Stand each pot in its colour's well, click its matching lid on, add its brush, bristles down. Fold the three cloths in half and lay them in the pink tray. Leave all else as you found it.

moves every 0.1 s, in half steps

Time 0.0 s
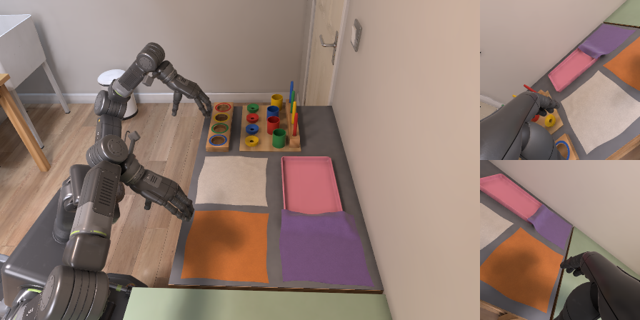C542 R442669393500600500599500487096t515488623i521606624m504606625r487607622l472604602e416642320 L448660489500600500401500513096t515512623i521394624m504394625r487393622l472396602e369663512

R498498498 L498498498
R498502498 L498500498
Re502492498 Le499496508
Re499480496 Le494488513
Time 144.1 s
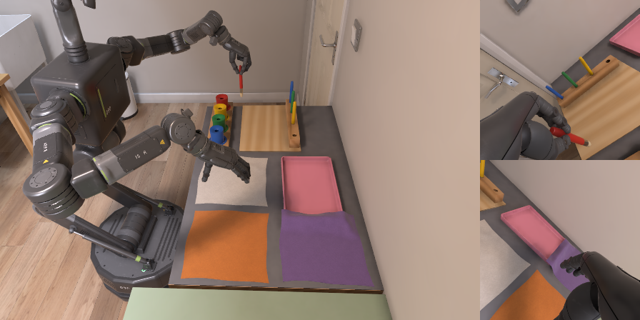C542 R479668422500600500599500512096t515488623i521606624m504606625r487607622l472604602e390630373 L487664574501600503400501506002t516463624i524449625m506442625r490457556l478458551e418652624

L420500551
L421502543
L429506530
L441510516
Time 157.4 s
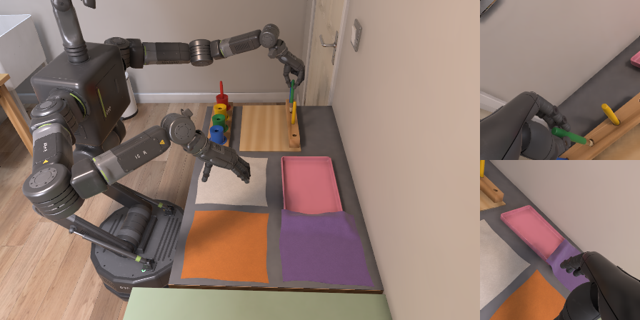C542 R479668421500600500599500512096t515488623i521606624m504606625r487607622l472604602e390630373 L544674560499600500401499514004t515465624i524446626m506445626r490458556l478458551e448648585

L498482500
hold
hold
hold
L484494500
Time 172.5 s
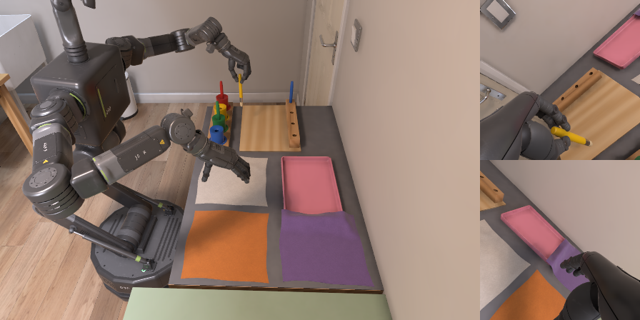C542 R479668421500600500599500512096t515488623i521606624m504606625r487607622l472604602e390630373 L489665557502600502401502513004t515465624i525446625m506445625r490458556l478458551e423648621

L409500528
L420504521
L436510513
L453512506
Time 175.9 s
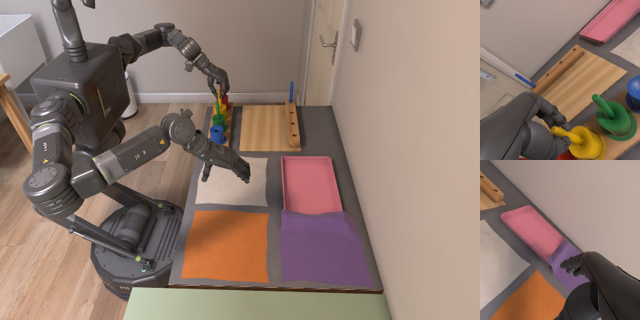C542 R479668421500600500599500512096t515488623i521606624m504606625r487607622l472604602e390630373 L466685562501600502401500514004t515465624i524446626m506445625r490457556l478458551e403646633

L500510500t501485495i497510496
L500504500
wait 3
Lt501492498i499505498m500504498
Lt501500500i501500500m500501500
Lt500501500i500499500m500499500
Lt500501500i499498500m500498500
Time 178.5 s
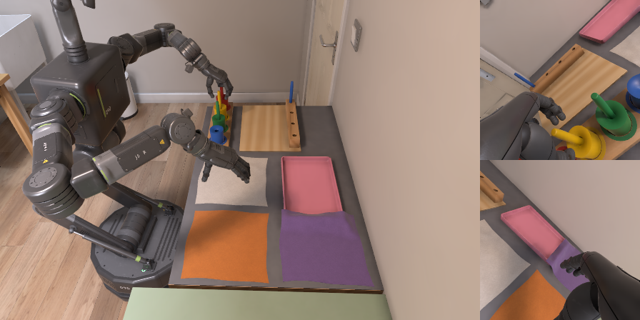C542 R479668421500600500599500512096t515488623i521606624m504606625r487607622l472604602e390630373 L466686562501600502401500514045t515483624i523423626m506424625r490460566l478461560e403646634

L498462500
L500446500
L514444504
L539454510
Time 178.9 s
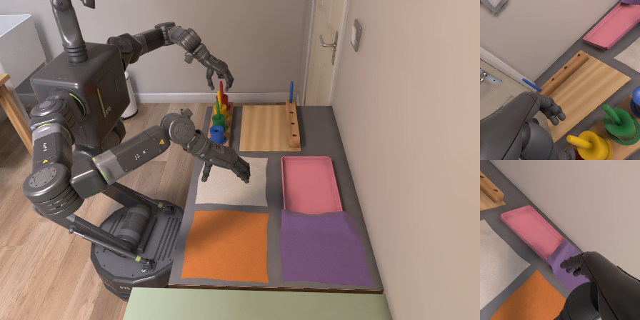C542 R479668421500600500599500512096t515488623i521606624m504606625r487607622l472604602e390630373 L467677562501600502401501514045t515483624i523423626m506424625r490460566l478461560e405645633

L562472517498500500500
L582488522
L590496523e535510479
L592500523500500500500e540508475
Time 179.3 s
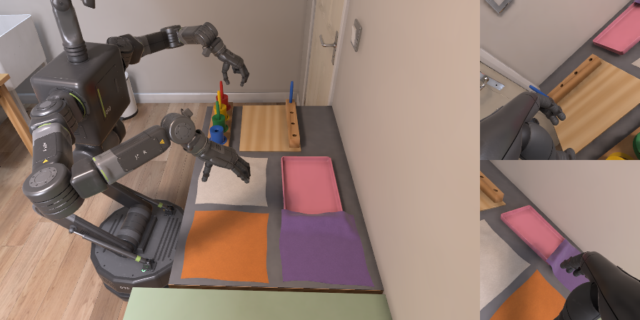C542 R479668421500600500599500512096t515488623i521606624m504606625r487607622l472604602e390630373 L484673566501600501401500514045t515483624i523423626m506424625r490460566l478461560e412647629

L593498525
L591500525
L592498523498500498500
L592500523
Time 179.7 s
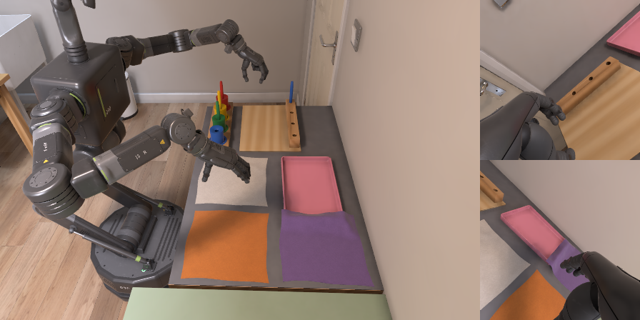C542 R479668421500600500599500512096t515488623i521606624m504606625r487607622l472604602e390630373 L504673571500600501401500514045t515483624i523423626m506424625r490460566l478461560e422650622

L593498525
L591500525
L591500525500500498500
L592498523
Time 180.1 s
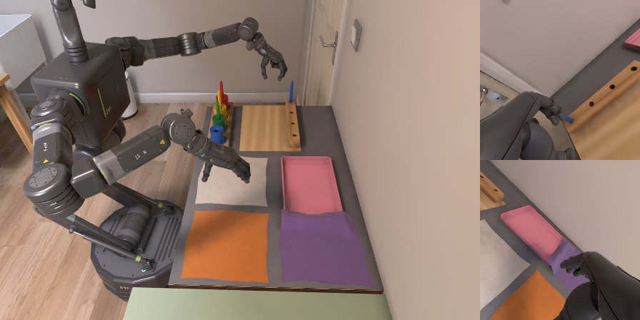C542 R479668421500600500599500512096t515488623i521606624m504606625r487607622l472604602e390630373 L527674577500600500401500514045t515483624i523423626m506424625r490460566l478461560e433650612

L586500520
L576504517500498498500
L561506511
L544508502500500498500
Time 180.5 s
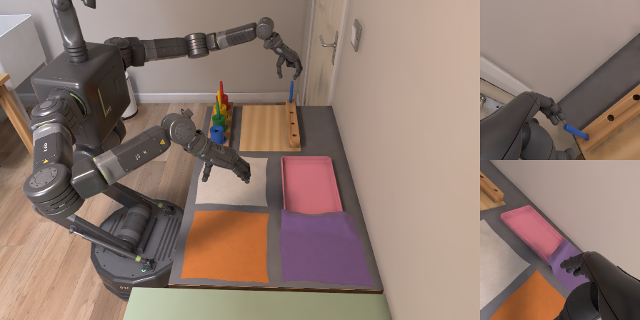C542 R479668421500600500599500512096t515488623i521606624m504606625r487607622l472604602e390630373 L542675580499600499401500514045t515483624i523423626m506424625r490460566l478461560e443646599

L529510498
L516508498
L508502499
hold
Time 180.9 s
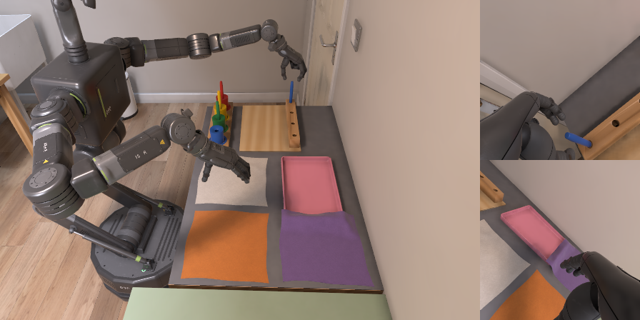C542 R479668421500600500599500512096t515488623i521606624m504606625r487607622l472604602e390630373 L546677579500600499401500514045t515483624i523423626m506424625r490460566l478461560e446644593

hold
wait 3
L496498501
hold
hold
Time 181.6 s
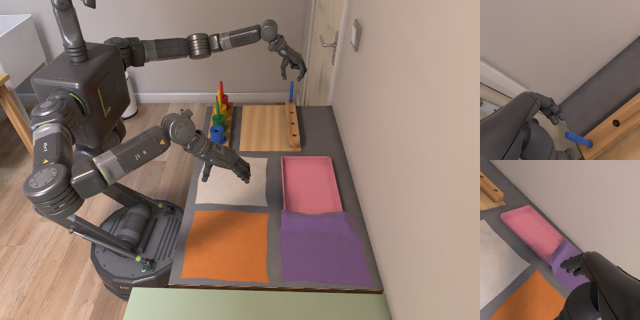C542 R479668421500600500599500512096t515488623i521606624m504606625r487607622l472604602e390630373 L545677580500600500401500514045t515483624i523423626m506424625r490460566l478461560e446645594

L498496500
hold
L498498500t500499500i500502500
L498510500i500501500m500501500
L498524502t500497500i500503500m500503500
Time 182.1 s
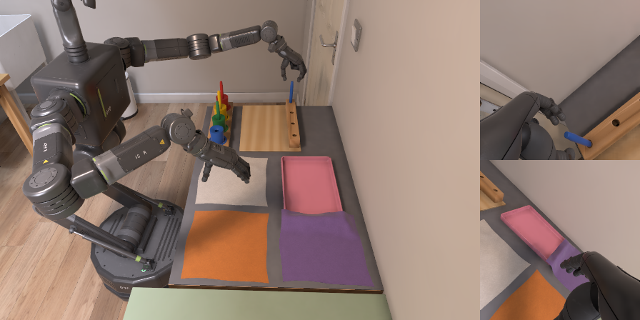C542 R479668421500600500599500512096t515488623i521606624m504606625r487607622l472604602e390630373 L545678580500600499401500514044t515483624i523424626m506424625r490460566l478461560e446645593

L496532501t500495499i500503499
L496532501t500498500
L498530502502500500500t500498500i500503500m500501500
L498526502t500494499i500504500m500503499r500500498l501499498
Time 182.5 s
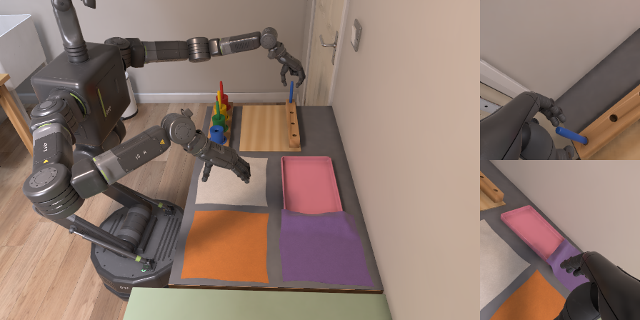C542 R479668421500600500599500512096t515488623i521606624m504606625r487607622l472604602e390630373 L545685580500600500401500514036t515479624i523428625m506427625r490460566l478461560e445648594

L496516499t500499500i501500500m500501500r500501500l501500500
Lt500501500r500500501
Lr500500501l500500501
Li500499500
Lt500498500i500502500m500503500
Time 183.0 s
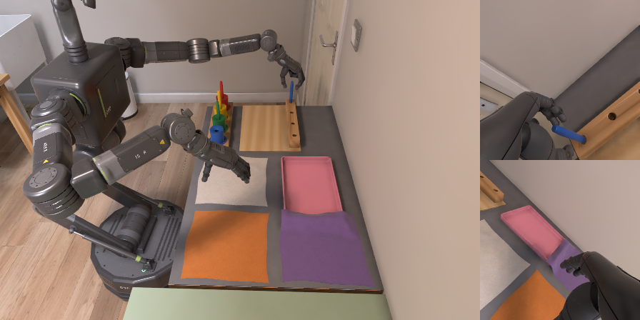C542 R479668421500600500599500512096t515488623i521606624m504606625r487607622l472604602e390630373 L545687580500600500401500514036t515478624i524428625m506428625r490460566l479461560e445650594

Lt500496500i500504500m500505500
Li500504500m500505500
Lt500497500i500504500m500505500
Lt500497500i500504500m500505500
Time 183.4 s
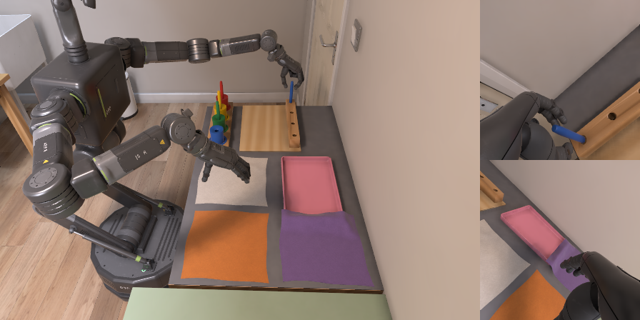C542 R479668421500600500599500512096t515488623i521606624m504606625r487607622l472604602e390630373 L545687580500600500401500514027t515475624i524432625m506433625r490460566l479461560e445650594

Lt500497500i500504500m500505500
Lt500497500i500504500m500505500
Lt500497500i500504500m500505500
Lt500497500i500504500m500505500
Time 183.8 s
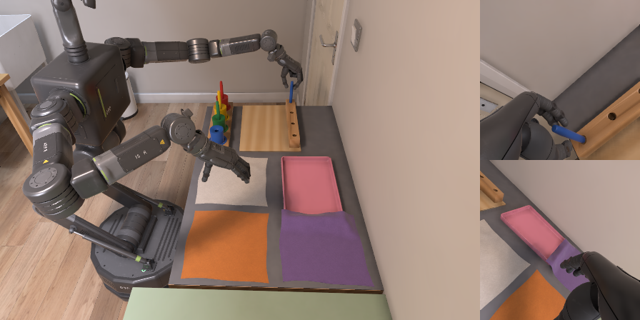C542 R479668421500600500599500512096t515488623i521606624m504606625r487607622l472604602e390630373 L545687580500600500401500514019t515472624i524437625m506439625r490460566l479461560e445650594

Lt500496500i500505500m500505500
Lt500496500i500505500m500505500
Lt500496500i500505500m500505500
Lt500496500i500505500m500505500
